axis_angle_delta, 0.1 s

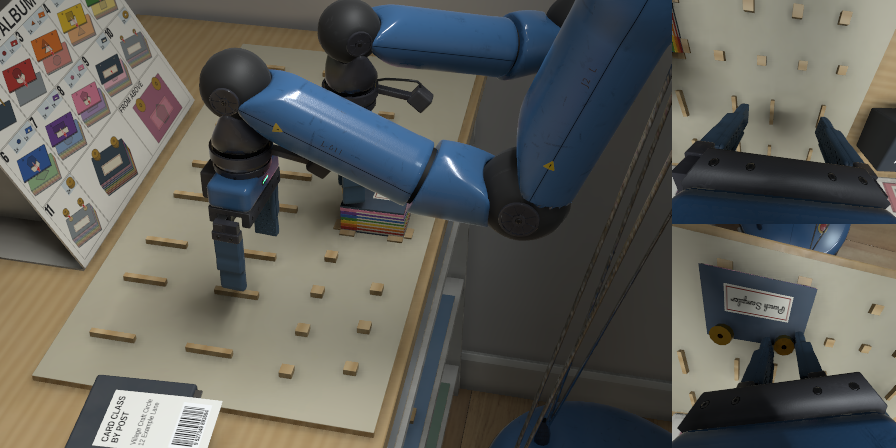R 427 24 68, 0 0 -100, -40 92 0, 32. L 494 226 102, 0 0 -100, 4 100 0, 94. Base. Camera 105 1167 918, 23 -76 -61, -96 -27 -2

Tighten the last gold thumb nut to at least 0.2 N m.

right position: 0.0 0.0 0.0; rotation: -0.01 0.00 1.00 29.5
left position: 0.0 0.0 0.0
base: 0.0 0.0 0.0
